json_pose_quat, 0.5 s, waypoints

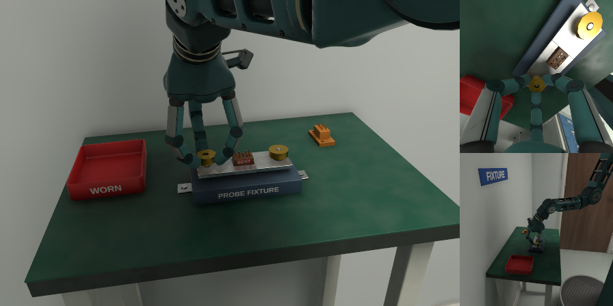R 332 351 59, -1 -1 -100, -79 -61 1, 24, tips 0 -20 152, 18 10 153, -17 10 152. Base. Camera -102 129 326, 81 34 -48, 37 -93 -4
{"arm": {"position": [0.332, 0.351, 0.059], "rotation": [0.008, 0.896, -0.443, -0.001], "gripper": 0.024, "thumb": [0.000, -0.020, 0.152], "index": [0.018, 0.010, 0.153], "middle": [-0.017, 0.010, 0.152]}, "base": [0.000, 0.000, 0.000]}

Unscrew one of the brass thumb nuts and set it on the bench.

{"arm": {"position": [0.332, 0.351, 0.060], "rotation": [0.002, 0.710, -0.704, -0.001], "gripper": 0.036, "thumb": [0.000, -0.028, 0.152], "index": [0.025, 0.014, 0.152], "middle": [-0.023, 0.014, 0.152]}}
